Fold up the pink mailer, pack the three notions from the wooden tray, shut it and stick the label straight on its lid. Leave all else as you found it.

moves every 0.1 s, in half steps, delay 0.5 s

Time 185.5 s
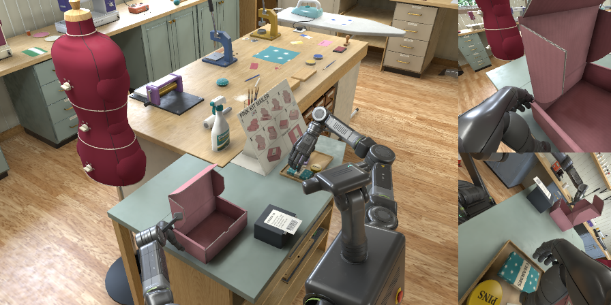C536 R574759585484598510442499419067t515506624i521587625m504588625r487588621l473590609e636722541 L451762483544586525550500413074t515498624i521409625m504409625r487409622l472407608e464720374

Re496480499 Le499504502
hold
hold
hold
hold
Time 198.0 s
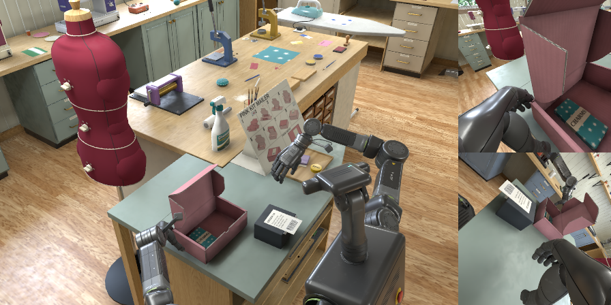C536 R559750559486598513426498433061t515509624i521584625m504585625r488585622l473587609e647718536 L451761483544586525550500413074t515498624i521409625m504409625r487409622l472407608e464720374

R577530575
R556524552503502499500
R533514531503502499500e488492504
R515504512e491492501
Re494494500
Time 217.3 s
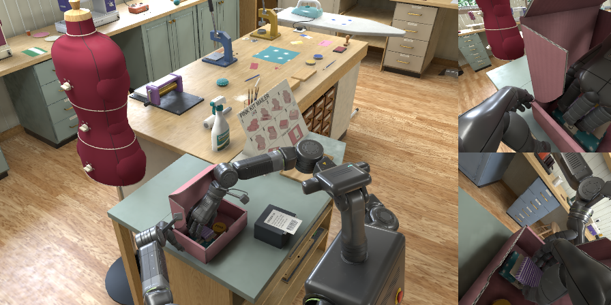C536 R473761491485598511437499422042t515517624i521574625m504574625r488570622l472570609e568709529 L451762482544586525550500413074t515498624i521409625m504409625r487409622l472407608e464719374

hold
R502500501t500508499i500496499m500496499
Rt500501500i500500499m500499500r500500501
Rt500499500i500501500m500501500r500501500l500501500
Rt500499500i500502500m500502500r500502500l500502500
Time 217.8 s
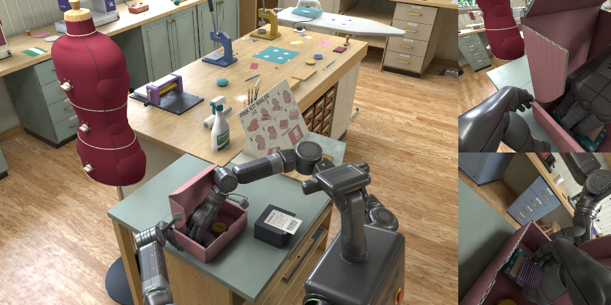C536 R473764491484598511437499422042t514517624i521574626m504574625r487570621l472570609e568710529 L450761482544586525550500413074t515498624i521409625m504409625r487409622l472407608e464720373

Rt500498500i500502501m500503500r500503500l500503500
Rt500498500i500503500m500503500r500504500l500504500
Rt500493500i500508500m500508500r500510501l501509500
Rt500495500r500512501l500511500
Ri500507500r500510500l500508500
Rt501500500l500505500
R503490499i500500499l500503500 L508496501
R505480498i500499500 L517498506
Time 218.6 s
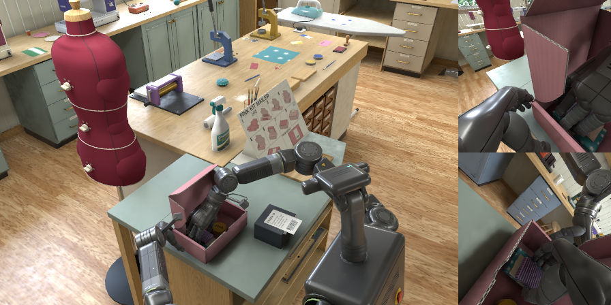C536 R473764491485598511437499422050t514513624i521578626m504578626r487573621l472574609e568710529 L450762482544586525550500413074t515498624i521409625m504409625r487409622l472407608e464720374

R508464496 L519498507
R508446495 L513498505
R511444493
R514456490e506474496
R532454488497512501500t500505500i500495500m500495500r500495500l500496500
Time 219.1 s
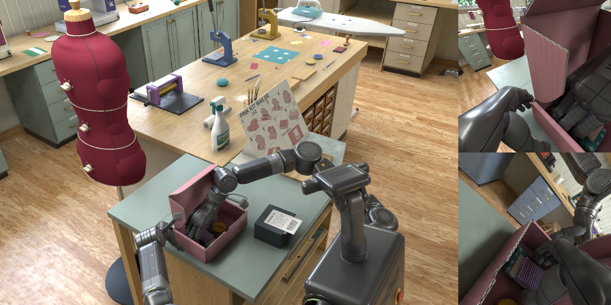C536 R473764491485598511437499422060t515509624i521585625m504584626r487585622l473586609e568710529 L451761483544586525550500414074t515498624i521409625m504409625r487409622l472407608e464719374

R565434485494534504500
R567408486491548507500t500505500i500495500m500495500r500495500l500496500e580416503
R533388491489552507500t500504500i500495500m500496500r500495500l500496500e554412479
R496380494490554505500t500502500i500499500m500499500e521418459
R471380498490554505500t500507499i500496499m500498499r500498500e503424446
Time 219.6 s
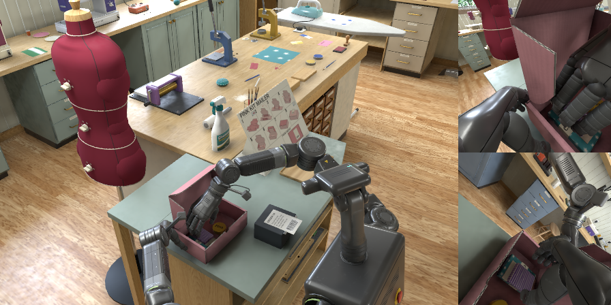C536 R476752489485598511436499423059t515510624i521584625m504584626r487585622l473586609e572702529 L453762484544586525550500413074t515498624i521409625m504409625r487409622l472407608e464719374

R462378499489554507500t499500500i500499500m500499500e493430438
R464378500489554507500t500505500i500496500m500497500e487436431
R452396510491554507500t500498500i500501500m500499500e469450427
R427436527491552507500t500499500i500501500e442476430
R403478544491552507500m500501500e419500435
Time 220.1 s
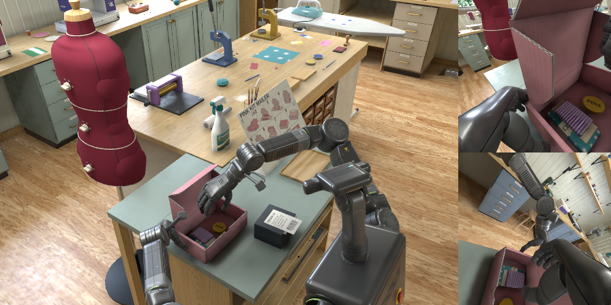C536 R484725486484598510409489460046t515516624i521577625m504578626r487577622l473579609e584679522 L453761484544586525550500413074t515498624i521409625m504409625r487409622l472407608e464719374

R396514554489554507500e407522439
R410528550491546507500e415532448
R436524536496532505500
R467510520499520504500
R490506509
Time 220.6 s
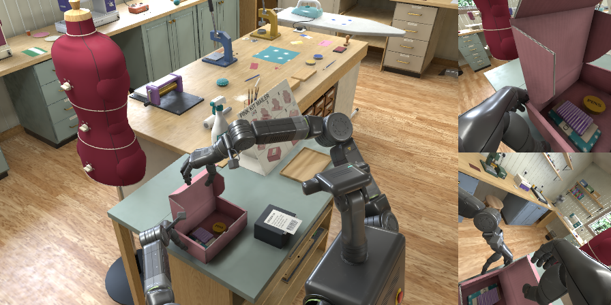C536 R468700490483598509402482510043t515518624i521576625m504576625r487577622l473579609e573669504 L453761483544586525550500413074t515498624i521409625m504409625r487409622l472407608e464719374

hold
hold
hold
hold
hold
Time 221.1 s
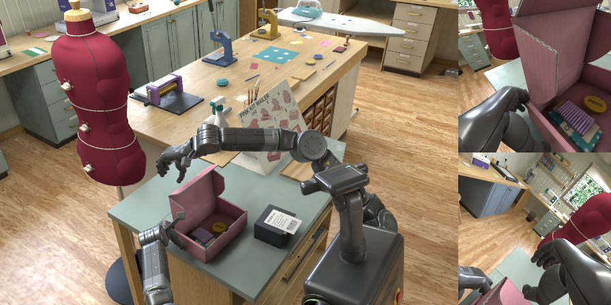C536 R449705500482598508411480541044t515518624i521576625m504576625r487577622l473579609e559675495 L453762483544586525550500413074t515498624i521409625m504409625r487409622l472407608e464719374

R506500502 L504496501
hold
L504496501
hold
hold
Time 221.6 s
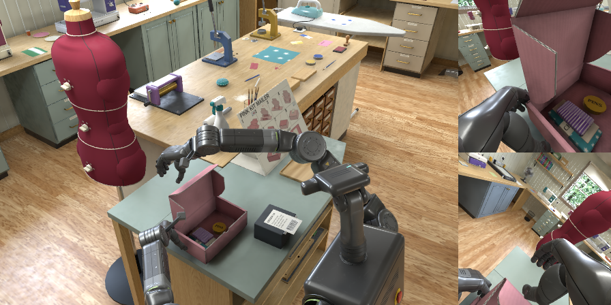C536 R449705500482598509411480541044t515518624i521576625m504576625r487577622l473579609e559675495 L453762483544586525550500413074t515498624i521409625m504409625r487409622l472407608e464719374

R508518495495500490500
R517536489492500482500r500499500l500498500
R528540480493500485500t500505500i500498500m500499500
R540532472495500490500t500502500m500498500r500498500l500499500
R546526466t500504500i500498500l500499500
R546526466499500497500t500507499i500495500m500497500l500499500e527488520
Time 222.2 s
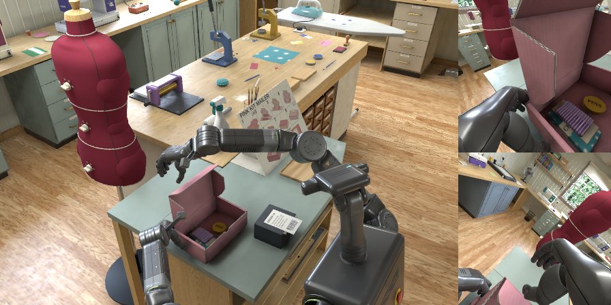C536 R450706500482598508411480541044t515518624i521576625m504576625r487577622l473579609e558676495 L453761484544586525550500413074t515498624i521409625m504409625r487409622l472407608e464719374

R543528469499500497500t500499500i500499500m500499500r500499500
R541530470t500496500i500501500e521494518
R541532470t500493501m500501500e519500524
R537530473t500495501i500502500m500502500r500501500e515506524
R528524480t500495501m500501500e509504516
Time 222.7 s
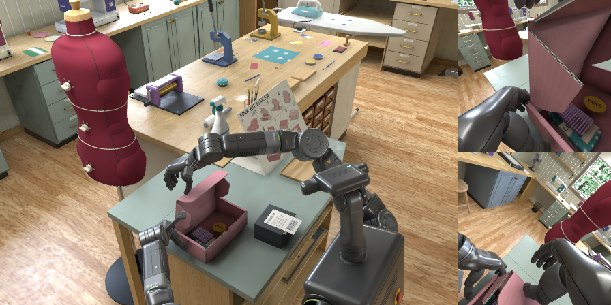C536 R459715493493600503410492542037t515522624i521574625m504574625r488575622l473577609e563673499 L453761484544586525550500413074t515498624i521409625m504409625r487409622l472407608e464719374

R520518486i500501500m500501500l500501500
R517512489t501497500r500501500
R514514490501500503500i500501500m500501500r500501500l500502500
R513516492r500501500
R513518494501500503500t501499500i500501500m500501500r500501500e500508511
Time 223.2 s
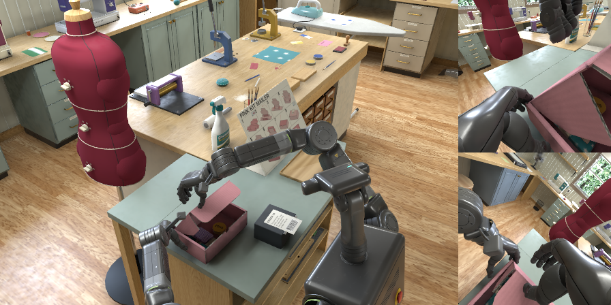C536 R469723485494600503410493542041t515519624i521574625m504574625r488575622l473577609e568672504 L453762484544586525550500413074t515498624i521409625m504409625r487409622l472407608e464719374

R511518493501500504500m500501500r500501500
R511518493501500504500i500501500m500502500r500501500l500501500
R508520496502500505500i500501500m500501500r500501500
R505520498502500505500i500502500m500501500r500502500e497512509
R505520498502500505500t500502500i500501500r500501500
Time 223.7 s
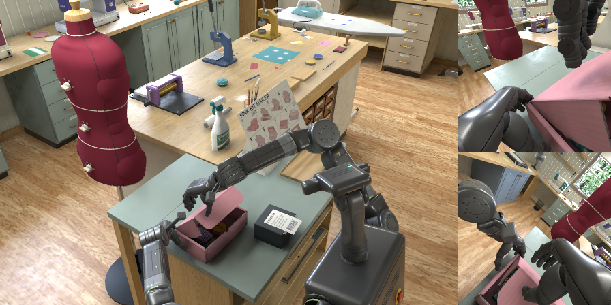C536 R472727482493600504410492542046t515515625i521576625m504576625r487576622l473579609e570672505 L453761484544586525550500413074t515498624i521409625m504409625r487409622l472407608e464719374

R504520499502500505500t500503500i500501500m500501500r500501500l499501500
R504518501504500508500
R504516501504500508500i500501500m500501500r500501500l500501500e496512511
R502514501505500508500t499505500l500501500
R501516503505500510500 Li500503500
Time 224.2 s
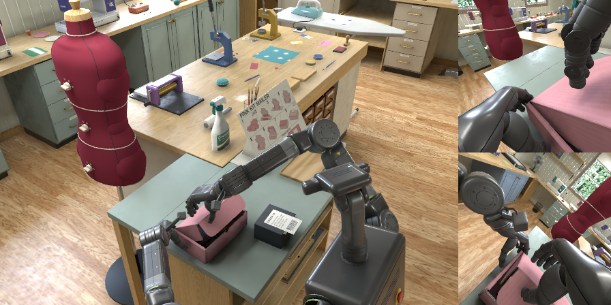C536 R474733481489599505410488542050t515513625i521577625m504577625r487578622l473580609e570673507 L453761484544586525550500413074t515498624i521409625m504409625r487409622l472407608e464719374

Rt499506499 Li500504500
Rt499507499 Li500505501
Rt499508499 Li500506501
R501500503 Li500507501
Rt500508500
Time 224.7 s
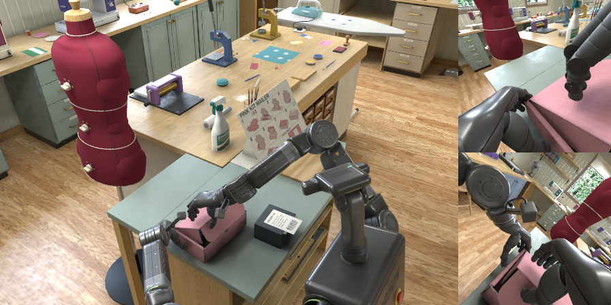C536 R474737480483598508411481541052t516512625i521578625m504578625r487579622l473581609e570675508 L453761484544586525550500414075t515498624i521406625m504409625r487409622l472407608e464719374

Rt500508500 Li501508501
R499496504498500495500t500506500i500502500m500502500r500502500l500502500
R497492503493502483500t500505500 Li501508501
R495488502487502472500t500502500i500504500m500504500r500504500l500504500 Li500509500
R496486501482500462500
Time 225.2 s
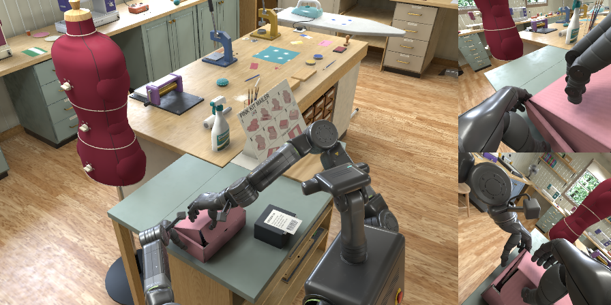C536 R474738480481598509411479541050t515513624i521578625m504578625r487579622l472581609e570675509 L453761484543586526550500414075t515498624i520406625m504409625r487409622l472407608e464719374

R501486498486498469500t500499500i500503500m500503500r500503500l500502500
R510490489496498492500
R521492484505500515500t500499500e521476495 Li501503501
R526494486513500528500t500499500
R521496489513500528500t501498500 Li501501500
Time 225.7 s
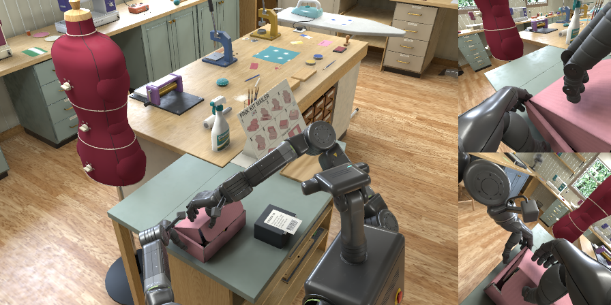C536 R474737480497600502410497543052t515514624i521581625m504582625r487582622l472585609e566678508 L453761484543586526550500414074t515498624i521410625m504409625r487409622l472407608e464719374

R511498493505500515500t501498500 Li501500500
Rt501498500 Li500499500
R501500503t500498500 Li500498500
Li499497500
R504500501504498508500e501506509 Li499497500
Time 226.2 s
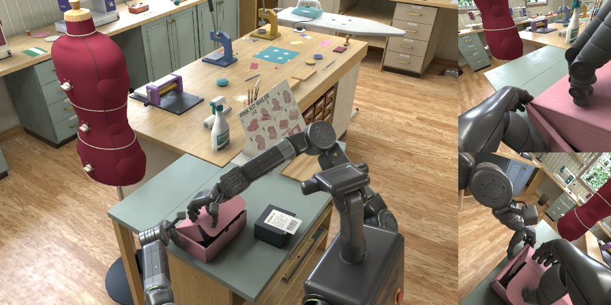C536 R478735477493600504410492542056t514513624i521583625m504584625r487584622l472586609e571673507 L453761484544586525550500414072t515498624i521413626m504409625r487409622l472407608e464719374

R505506504510494520500e506514524
R507510505513494528500i500499500m500499500r500499500
R504512506510496525500t499501500
R501512504507498517500t499503500l500499500
R498514506504500512500t500502500
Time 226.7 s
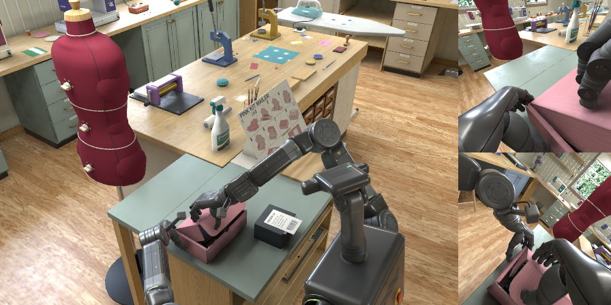C536 R478735477489599505410487542059t515510624i521584625m504584625r487584622l472586609e571673507 L453761484544586525550500413073t515498624i521411626m504409625r487409622l472407608e464719374

R496512505503500510500t500503500i500499500r500497500l500496500
R494510506504500508500t500502500r500499500l500500499
R493508508t500503500i500499500m500499500r500496500l500497500
R493508508500500500500t500508500i500497500m500498500r500496500l500497500
R493506508499500497500i500497500l500496500
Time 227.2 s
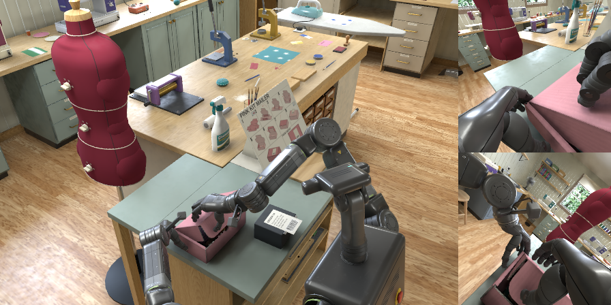C536 R477738478469594513413467537058t515510624i521583625m504583625r487583622l472585609e572675511 L453761484544586525550500413074t515498624i521409626m504409625r487409622l472407608e464719374

R493504508499500497500t499501500i500499500m500499500r500503500l500502500 Li501501499
R494502506499500497500r500503500
R496502505i500501500
R499500504 Li500503500
Li500503501
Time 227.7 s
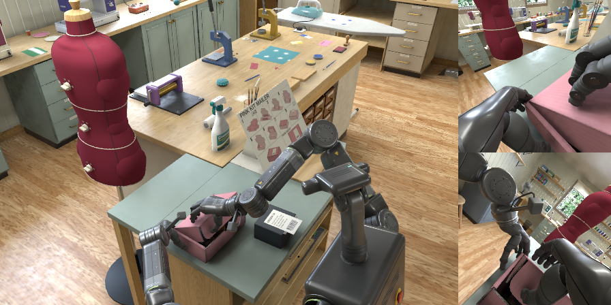C536 R475740480466593514414463536053t516513624i521581625m504582625r487579622l473581609e570677512 L453761484544586525550500414074t515498624i521408626m504409625r487409622l472407608e464719374

Rt499503500
Li500504501
Rt499504500
R501502503
R503506503t499505500 Li501505501
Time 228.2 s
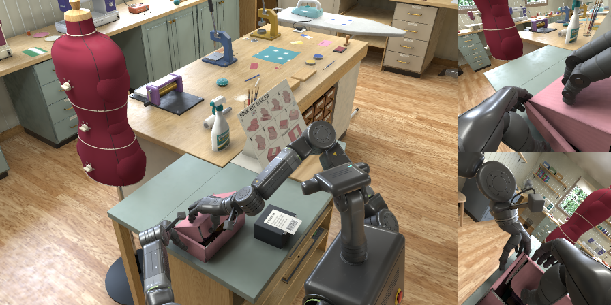C536 R474741481468594514414465537056t515510624i521581625m504581625r487581622l473583609e570678512 L453761484544586525550500414075t515498624i521407625m504409625r487409622l472407608e464719374

R503510503
R504510501
R504512499t499504500 Li500505500
R504512499
R506512500501500503500t499504500i500499500 Li500505500
R507510498501500504500
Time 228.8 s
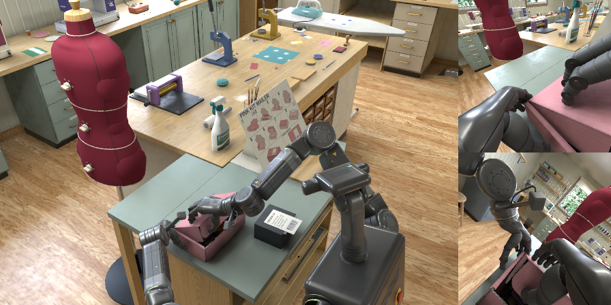C536 R474742481468594514414465537054t515512624i521581625m504581625r487581622l473583609e569678512 L453761484544586525550500414074t515498624i521408626m504409625r487409622l472407608e464719374

R507510498501500504500t498505500i500498500e496502499
R507510498 Li500506500
R507510498i500497500 L504498499
R505512498501500498500
R504510499m501498500 Li500505501
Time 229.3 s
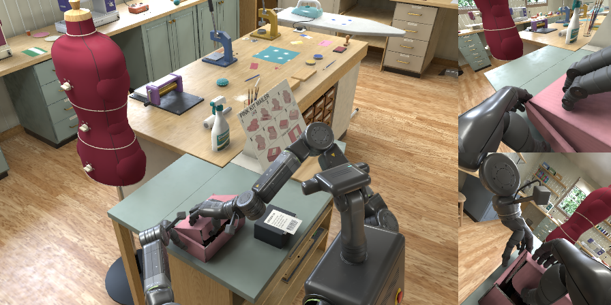C536 R474745481466593514415463537055t515512624i521582625m504581625r487581622l473583609e569680513 L453761484544586525550500414074t515498624i521408625m504409625r487409622l472407608e464719374

Ri500497500
Rt499506500
Ri500496501
Rm500497500
R507504498498500493500i499496500
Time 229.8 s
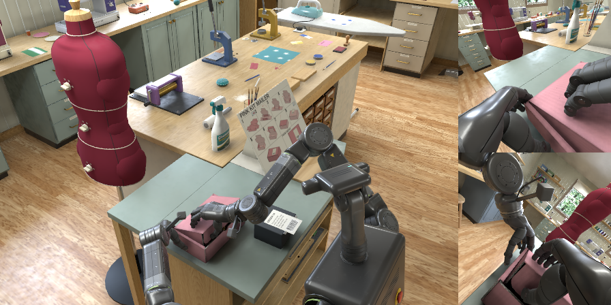C536 R475747480465592515415462536055t515512625i521582625m504582625r487581622l473583609e568680512 L453761484544586525550500414074t515498624i521409625m504409625r487409622l472407608e464719374

R513504494493500483500t500507499
R516504491491498478500 Li501505500
R513508492490498480500
R511514493492500482500m501496499
R508518496494500487500m501495499 Li500498500
R506518496497500490500m500494499 Li500497500
R505516498 Li500496500
